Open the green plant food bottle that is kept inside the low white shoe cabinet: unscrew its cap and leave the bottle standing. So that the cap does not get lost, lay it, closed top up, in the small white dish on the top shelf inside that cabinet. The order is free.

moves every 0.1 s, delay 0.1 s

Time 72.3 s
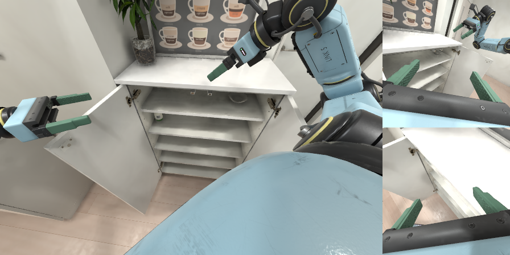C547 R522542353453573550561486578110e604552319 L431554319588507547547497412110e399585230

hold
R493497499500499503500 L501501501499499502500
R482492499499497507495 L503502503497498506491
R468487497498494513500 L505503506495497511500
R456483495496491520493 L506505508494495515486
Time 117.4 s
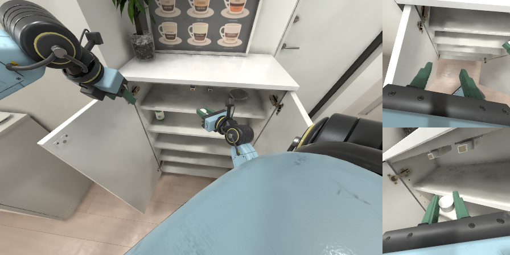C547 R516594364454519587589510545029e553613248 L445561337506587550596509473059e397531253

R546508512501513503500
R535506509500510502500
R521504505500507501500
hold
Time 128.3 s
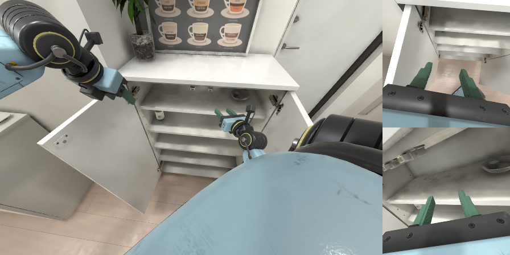C547 R536598368471515594595514527051e553612244 L445561337506587550596509473059e396531253

done
